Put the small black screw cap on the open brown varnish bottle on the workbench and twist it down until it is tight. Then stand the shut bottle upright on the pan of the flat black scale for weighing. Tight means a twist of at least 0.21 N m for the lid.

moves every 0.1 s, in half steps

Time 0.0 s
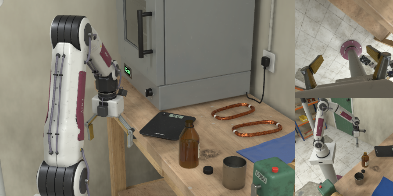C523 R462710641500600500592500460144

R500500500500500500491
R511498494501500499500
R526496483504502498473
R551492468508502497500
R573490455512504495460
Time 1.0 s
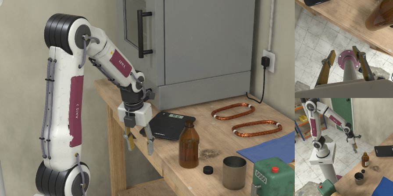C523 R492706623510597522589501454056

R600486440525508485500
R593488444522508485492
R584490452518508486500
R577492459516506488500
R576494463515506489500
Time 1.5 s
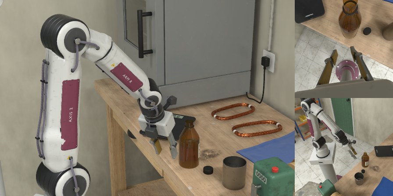C523 R513703611521590538586501450048

R576498466515506489500
R582502472514506488500
R588504474512506489500
R591510482511504491500
R593516495508504494500
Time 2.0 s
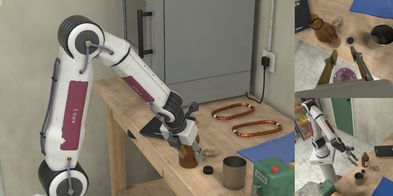C523 R533704605529584546584501446048

R581522506504502496500
R560520511
R533514511
R515506508
hold
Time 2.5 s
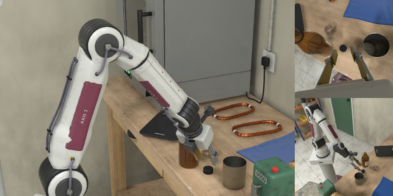C523 R544708607530583547584500446048

hold
R500500500501500499500
R502512507
R506524514
R510540525
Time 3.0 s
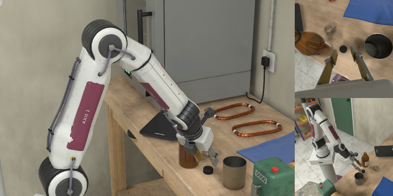C523 R545711608531582547584500446048

R511546526
R510544525
R508536518
R505524512
R503516508
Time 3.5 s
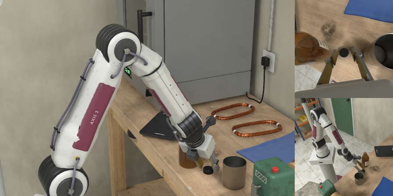C523 R547720613531583547584500446048

R503508506
hold
hold
R500500500500500500460
R500500500500500500460
R500500500500500500460
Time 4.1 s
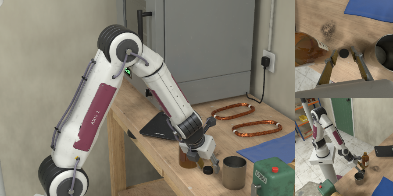C523 R547720614531582547584500446045

hold
R500500500500500500463
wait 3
R500480500
R500460500
R500438500
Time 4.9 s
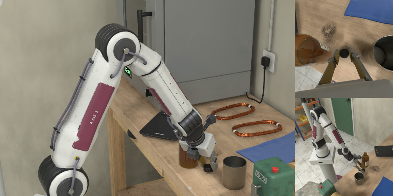C523 R547717614531582548584500446032

R500428500
R500414500500496500500
R500406500500488500500
R499398501500478500500
R497390503499466501500
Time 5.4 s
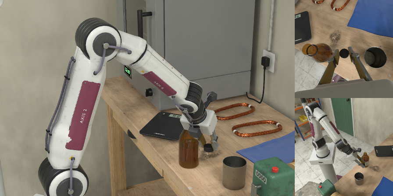C523 R547696614528582550588500452032

R489388509499456501500
R471392523499448501500
R455412541501446501500
R442448555501452501500
R441482560501462501500
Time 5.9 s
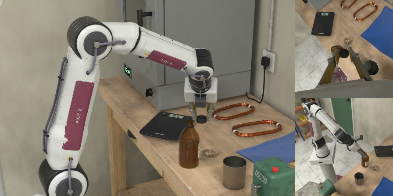C523 R540674620507583555599500488032

R449502551501474501500
R466506532503484500500
R484506515503492500500
R495502506
hold
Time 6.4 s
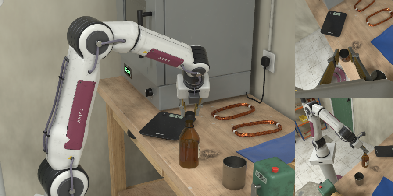C523 R532674628499582557600500502032

hold
hold
R500504500
R499508501
R499510501
R499510501
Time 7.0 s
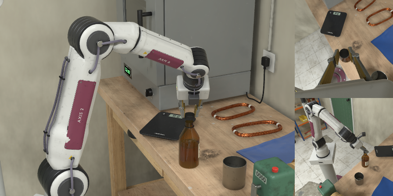C523 R532676628499582557600500501032

R500510500
R500512500
R500512500
R500512500
R500512500
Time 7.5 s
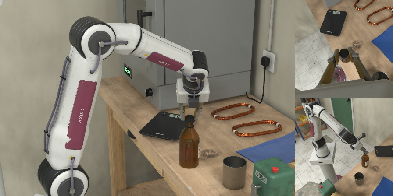C523 R532679628499582557600500502032

R500512500
R500512500
R500510500
R500510500
R500510500
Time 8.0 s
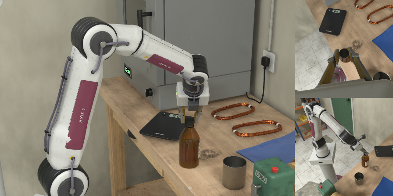C523 R532681628499582557600500502032

R500508500
R500500500
hold
hold
hold
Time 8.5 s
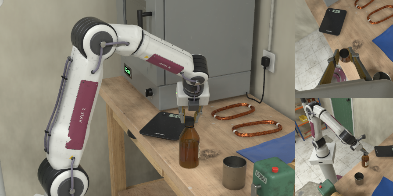C523 R532681628499582557600500502032

hold
hold
R500508500500506500500
R500514500500514500500
R499514499500534500500
R497516500497550500500
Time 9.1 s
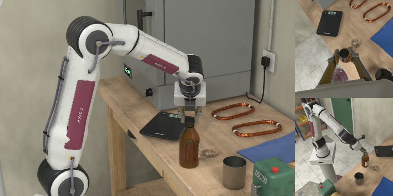C523 R532681628507582557599500487032

R497516500497558500500
R497516500499556501500
R497516500499550501500
R497516500497544500500
R497516500499540501500
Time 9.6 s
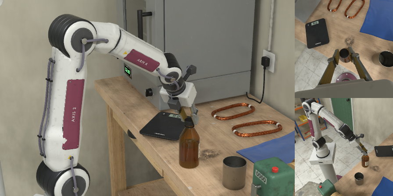C523 R532681628530582548585500447032

R497516500499536501500
R497516500499532501500
R497516500499530501500
R497516500499530501500
R497516500499528501500
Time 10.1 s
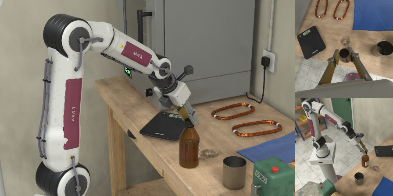C523 R532681628542582539568500427032

R497516500499528501500
R497516500499530501500
R497516500499532501500
R497516500499534501500
R499516501497538503500
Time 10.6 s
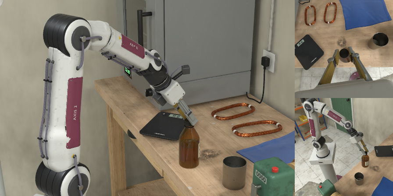C523 R531681628551582527548500412032

R499516501499544504500
R499516501500550503500
R497516500500556503500
R499516501500560503500
R499514501500560503500
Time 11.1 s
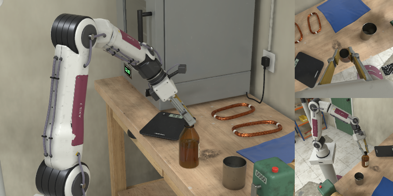C523 R531681628557582504506500400032

R499506501500552503500
R499502501500538503515
R499502501500520503512
hold
hold
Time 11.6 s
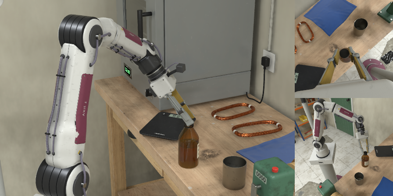C523 R531681629556582491484500401042

hold
hold
R501498499500492500500
R501498499500468500500
R501500499500446500500
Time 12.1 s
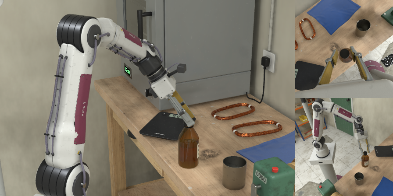C523 R531681628556583498497499400045

R499500499500438500500
R499500499500440500500
R500498500501444501500
R500500500501450501500
R500500500501456501500
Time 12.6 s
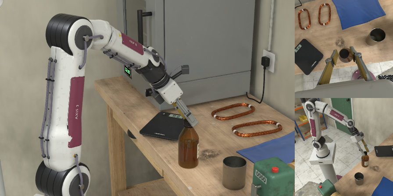C523 R531681628551583524542500409045

R500500500500462500500
R501500499500466500500
R501498499500468500500
R501498499500468500500
R500500500500468500500
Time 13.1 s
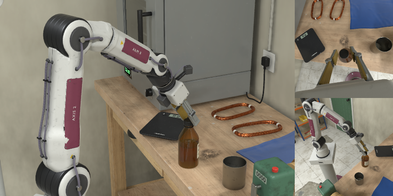C523 R531681628542583537566500425045

R500502500500468500500
R500500500500468500500
R500500500500468500500
R500500500500468500500
R500500500500464500500
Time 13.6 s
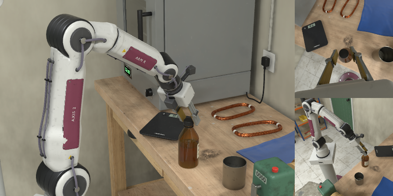C523 R531681628531583547583500444045

R500500500500460500500
R503498500500458500500
R501500499500450500500
R503500500501442499500
R500502500500438500500
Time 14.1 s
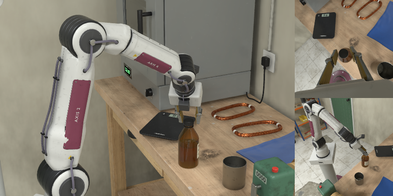C523 R532681628510583555598500482045

R501500501500440500500
R500500500500448500460
R500500500501468501460
R500500500500486500460
R500500500500498500500
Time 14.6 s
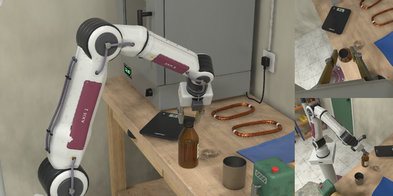C523 R532681628493583556599500511043

hold
R500502500500500500464
R500502500500502500500
R500508500500506500500
R500514500500516500500
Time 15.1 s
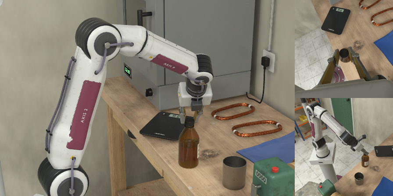C523 R532681628495582556600500509033

R500516500500534500500
R500516500500554500500
R497516500500564500500
R497516500497564500500
R500516500497556500500
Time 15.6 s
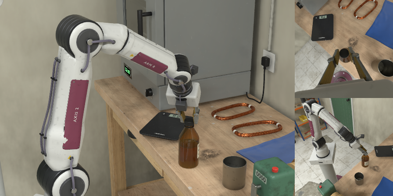C523 R532681628520582553594500466033

R500516500499550501500
R500516500499544501500
R500516500499538501500
R497516500499534501500
R497516500499532501500
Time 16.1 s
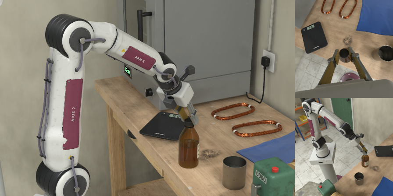C523 R532681628536582544578500437033

R499516501499530501500
R500516500499530501500
R500516500499530501500
R497516500499530501500
R499516501499530501500
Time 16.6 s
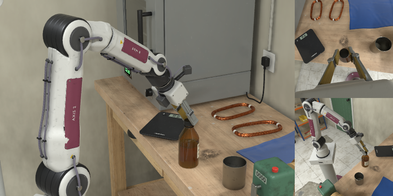C523 R531681628546582534560499420033

R500516500500532503500
R500516500500536503500
R500516500500540503500
R500516500500544503500
R501516501500550503500
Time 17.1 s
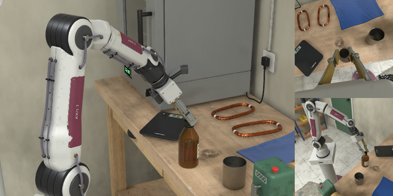C523 R531681628554582518533499406033

R501516501501556501500
R501516501501562501500
R501516501501560501500
R501516501501550501500
R501516501501534501500
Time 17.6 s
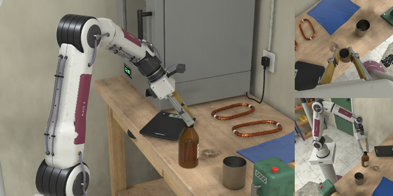C523 R531681628557582493489499401033

hold
hold
hold
R500508500
R501502501501500501515
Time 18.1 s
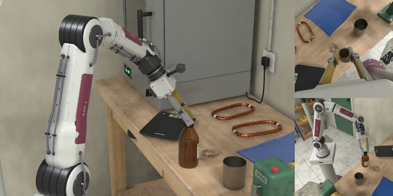C523 R531681628556582490485499401033

R501502501501500501512
hold
hold
hold
R500500500
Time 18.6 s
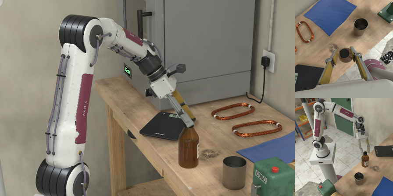C523 R531682629556582491485499401045

R500498500501496501500
R500500500501476501500
R500500497500454500500
R500500497501440499500
R499498499501438499500
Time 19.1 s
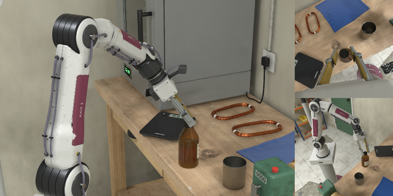C523 R531682628556582508514500401045

R500500500501440501500
R500500500500448500500
R501500499500456500500
R500498500500460500500
R501500499499464501500
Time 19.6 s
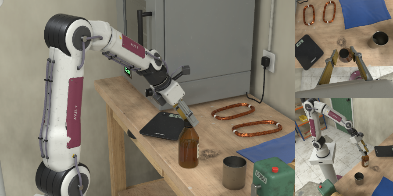C523 R531682628548583529552500414045

R500500500500468500500
R500500500500470500500
R499500499500470500500
R501500499500468500500
R501500499500468500500
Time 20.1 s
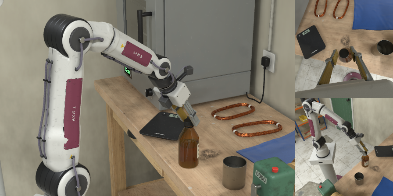C523 R531682628539583540572500430045

R500500500500468500500
R500500500500470500500
R500500500500466500500
R500500500500462500500
R501500501500460500500
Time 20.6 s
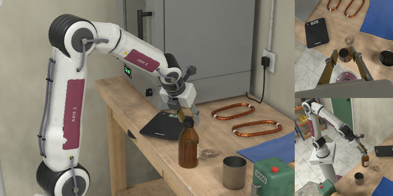C523 R531682628527583550588500453045

R501500501500460500500
R501500501500458500460
R500498500500470500460
R500500500500484500460
hold
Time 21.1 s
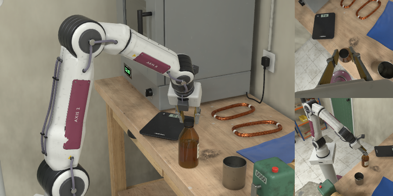C523 R532681628514583554597500475032

R500500500500500500462
hold
R500502500
R501512499500504500500
R501526499500512500500
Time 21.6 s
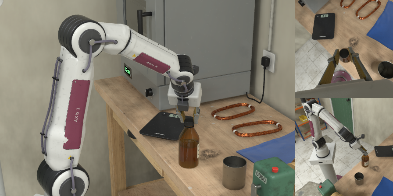C523 R532681628515583555596500473032

R500530500500524500500
R499532499497538500500
R499532499496544502500
R497532500496542502500
R497532500496538502500
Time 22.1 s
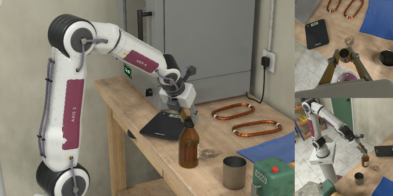C523 R532681628531582548584500446032

R497532500496534502500
R499532499497530503500
R499532499497528503500
R499532499497528503500
R497532500497528503500
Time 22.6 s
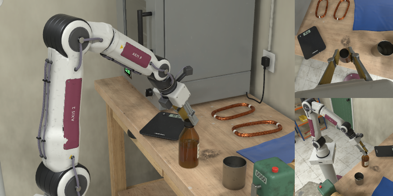C523 R531682628542582540569500427032

R499532499496528504500
R499532499496530504500
R499532499496532504500
R499532499497534503500
R500532500499536504500
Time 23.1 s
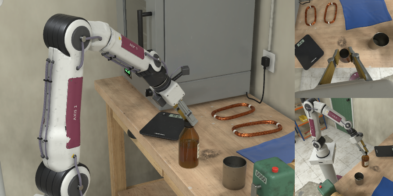C523 R531682628551581528548500412032

R500530500499540504500
R500530500497548506500
R500530500499554504500
R500530500499560504500
R500530500499562504500
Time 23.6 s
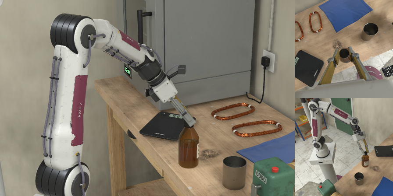C523 R531682629557582506510500400032

R500530500499556504500
R501530499499544504500
R500530497500526503500
R501530496500512503500
hold
